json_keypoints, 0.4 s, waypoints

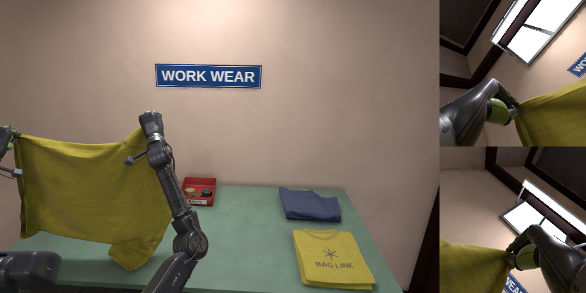R 659 -239 632, 98 1 -18, 16 31 94, 0, tips 15 38 125, 22 52 126, 3 50 126, -12 47 122, -28 49 110. L 657 240 592, 98 0 -18, -18 15 -97, 0, tips 15 -36 125, 21 -52 126, 1 -50 127, -13 -47 122, -27 -49 110. Base. Camera -505 -388 994, 92 -9 -37, -10 -100 0
{"right": {"points": [541.0, -240.5, 652.9, 657.5, -242.2, 622.3, 660.8, -236.1, 641.1], "thumb": [15.2, 37.8, 125.0], "index": [22.1, 51.8, 126.1], "middle": [2.9, 49.8, 125.8], "ring": [-12.3, 46.9, 122.0], "little": [-27.9, 48.6, 109.5]}, "left": {"points": [539.3, 240.0, 614.0, 655.5, 241.9, 582.7, 659.1, 238.8, 602.2], "thumb": [14.8, -36.2, 124.8], "index": [20.8, -52.0, 126.1], "middle": [1.4, -50.0, 126.8], "ring": [-12.5, -47.0, 121.7], "little": [-27.4, -49.2, 109.7]}, "base": [0.0, 0.0, 0.000]}

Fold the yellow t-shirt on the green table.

{"right": {"points": [584.1, -240.5, 622.7, 699.4, -242.2, 588.0, 703.3, -236.1, 606.6], "thumb": [19.0, 72.1, 108.4], "index": [19.4, 31.4, 117.0], "middle": [4.5, 40.1, 120.3], "little": [-27.9, 49.5, 109.5]}, "left": {"points": [582.3, 240.2, 584.5, 697.3, 242.3, 548.9, 701.7, 239.8, 568.2], "thumb": [19.2, -70.1, 108.9], "index": [19.1, -31.7, 117.2], "middle": [4.5, -38.7, 120.8], "ring": [-12.5, -47.6, 121.7], "little": [-27.5, -49.1, 109.7]}, "base": [-0.1, 0.0, 0.000]}
